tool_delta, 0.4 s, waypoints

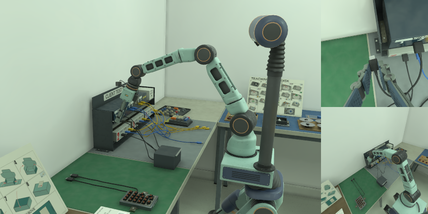R -212 525 1631, -38 92 8, 22 0 98, 20. Base. Camera 1536, 0 27 96, 100 -2 0

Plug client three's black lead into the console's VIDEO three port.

R469621473496499512481
